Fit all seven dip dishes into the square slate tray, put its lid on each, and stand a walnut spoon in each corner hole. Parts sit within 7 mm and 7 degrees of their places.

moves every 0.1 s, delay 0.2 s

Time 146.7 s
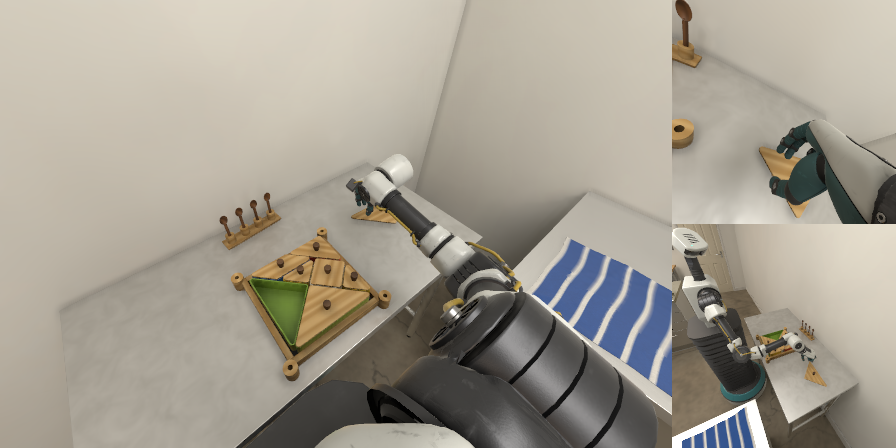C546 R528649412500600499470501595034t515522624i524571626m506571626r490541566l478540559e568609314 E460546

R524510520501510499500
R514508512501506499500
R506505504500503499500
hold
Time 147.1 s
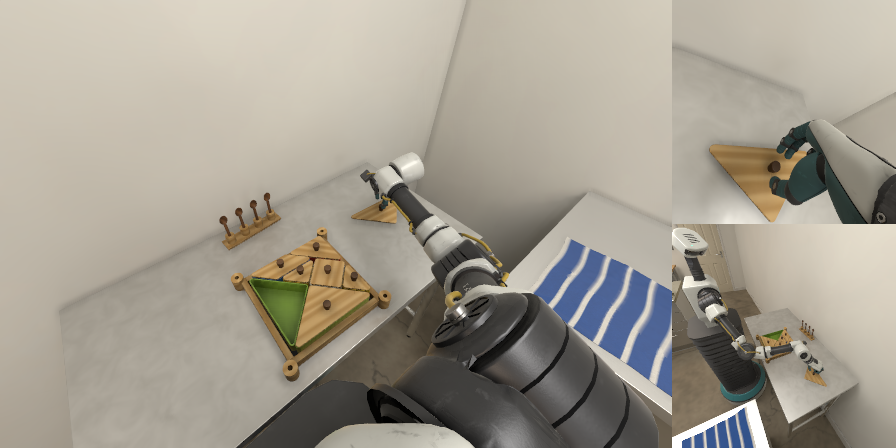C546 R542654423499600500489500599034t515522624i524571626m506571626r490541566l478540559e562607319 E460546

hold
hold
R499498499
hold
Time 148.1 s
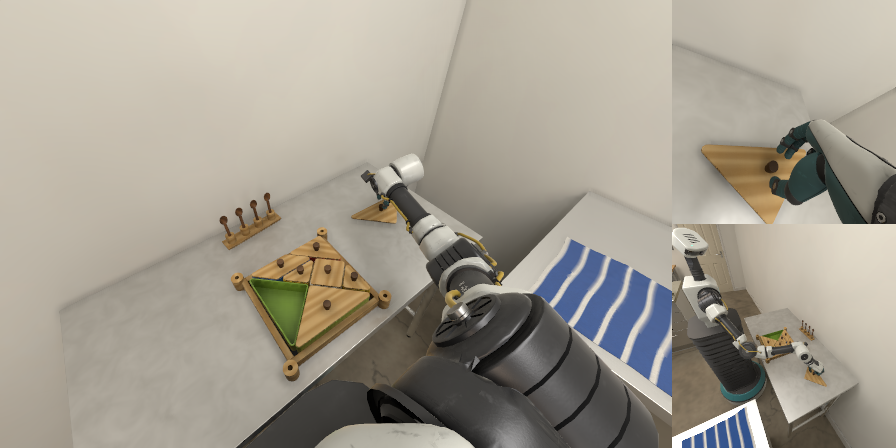C546 R543655424500600500490500600034t515522624i524571626m506571626r490541566l478540559e560607320 E460546

hold
hold
hold
R499506499t500505500i500494500m500494500
R497513499
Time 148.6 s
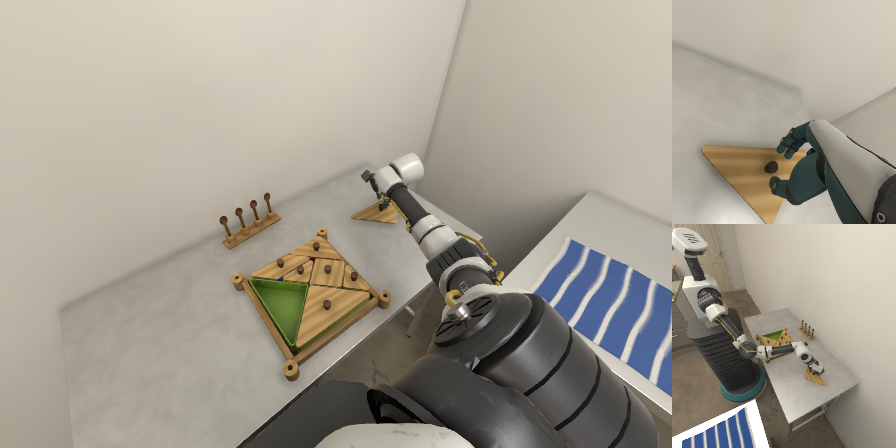C546 R543655424500600500490500600034t515522624i524571626m506571626r490541566l478540559e560606321 E460546

R497516499i500493499m500494499
R497514499501499500500t500504500i500493499m500494499
R498508498t500504500i500494500m500495500
Rt500504500m500496500
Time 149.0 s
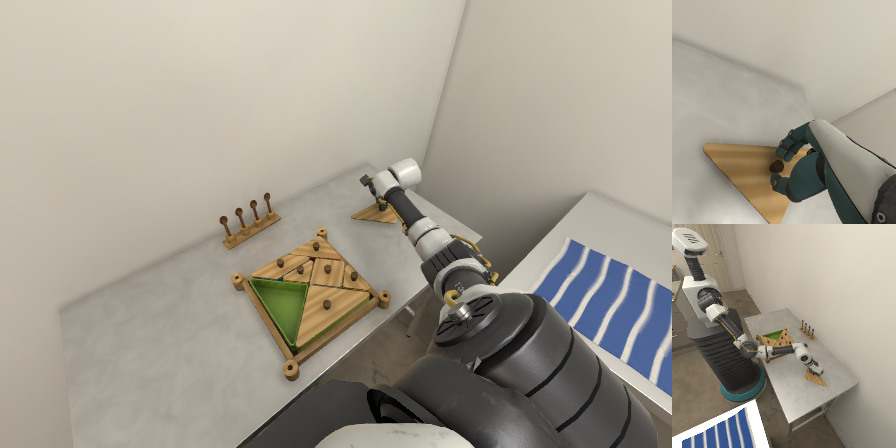C546 R542660425500600500490500600024t515527624i524565626m506565625r490541566l478540559e557608321 E460546

R500498498t500504500i500496500m500496500
Rt500504500i500495500m500495500
Rt500499500i500495500m501500500
Rt500502499i499499499m500499499
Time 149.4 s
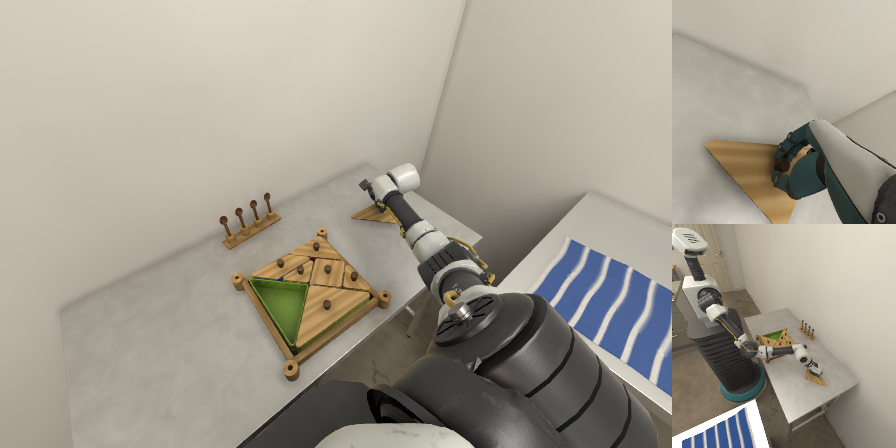C546 R542662425500600500490500599014t515531624i524559625m506560625r490541566l478540559e556609320 E460546

Rt500508498i499498499m500497498r500500499
Rt501514496i499497498m500494497r500500497l501500498
Rt501512497m500494498
R500496499t501510498i499496499r500500497l501501497
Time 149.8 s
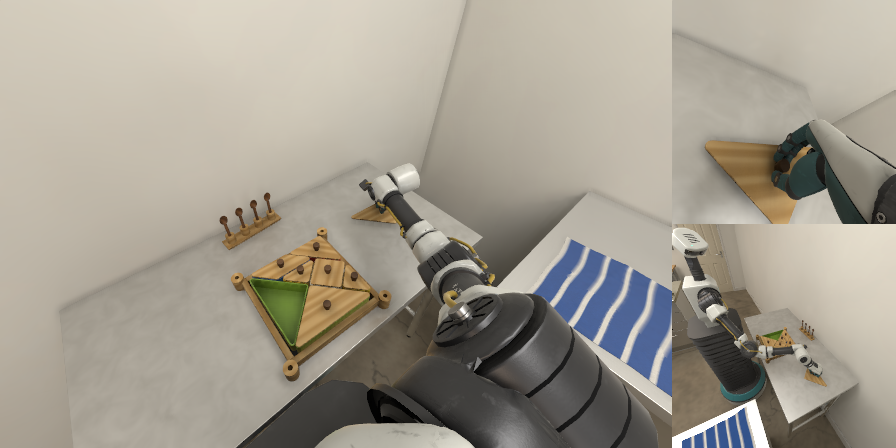C546 R542662425500600500490500599012t515531624i524557625m506560625r490541566l478540559e556609320 E460546

R500488499i499496499r500500497
R500480498l501500498
R500474498r500500497l500500498
R500472498
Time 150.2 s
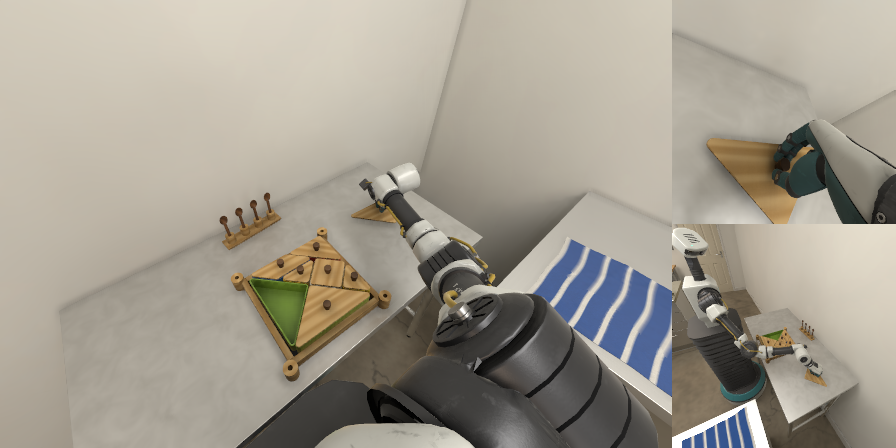C546 R542661425500600500490500599010t515533624i524557625m507559626r490541562l479540556e557608320 E460546

R499473499t501511496i499495498m499493497r500501497l500500498
R500478499t501513496i499494498m499492497r500501497l500501498
R499487499l500501498
Rt501513496m500492496r500501498l500501498
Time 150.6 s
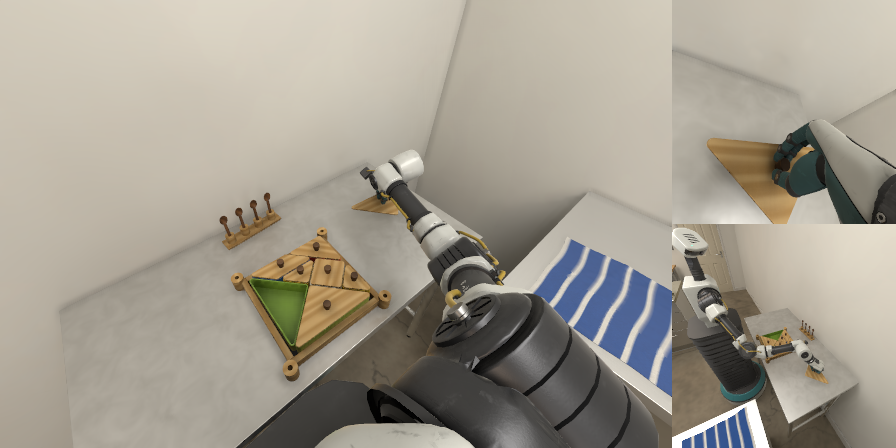C546 R542651425500600500490500599010t515533624i524556625m506559626r490541559l478540554e561606321 E460546

hold
R500498498r500501499
hold
hold
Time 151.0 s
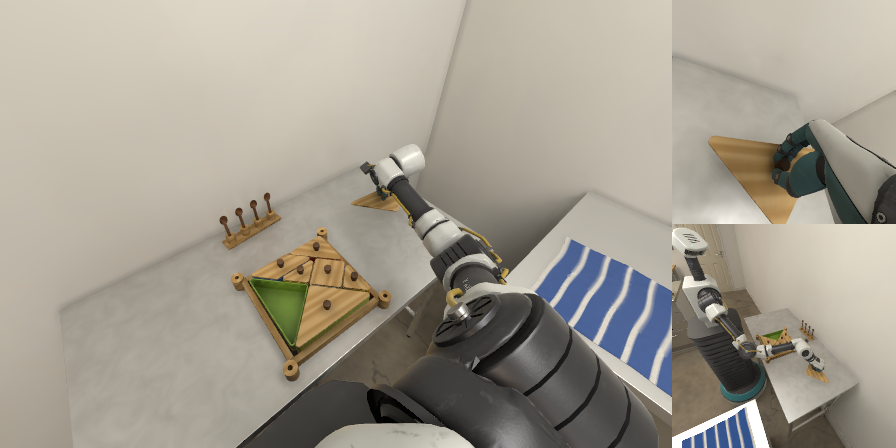C546 R541648425500600500490500599009t516533624i524556625m506559625r490542556l478542551e561605321 E460546

hold
R494495492500496500500
R488492484500492500500
R480489473500487500500
